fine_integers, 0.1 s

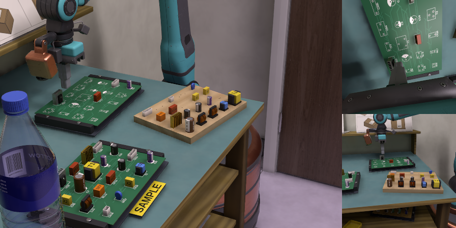R 662 39 932, 0 0 -100, -18 98 0, 0. Camera 1655 1109 1582, -72 -52 -46, -58 82 -2
66163,3868,93170,-2823,31287,-21,0

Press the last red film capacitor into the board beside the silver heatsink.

63572,9326,93514,-2015,31358,-27,1419
